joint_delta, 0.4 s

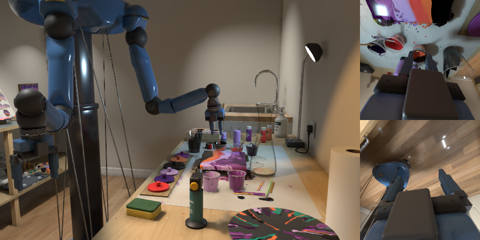R joints 45 9 104 0 -113 -45, 363 -499 132, 0 0 -100, 1 -100 0, 94. L joints 20 9 103 -14 -107 -97, 454 406 132, -1 25 -97, -96 -29 -6, 34. Torso joints 757. Base. Camera 1161 -898 426, -58 80 -15, 81 59 -1

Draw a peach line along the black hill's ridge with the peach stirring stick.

L511496471504539511488 B500500500
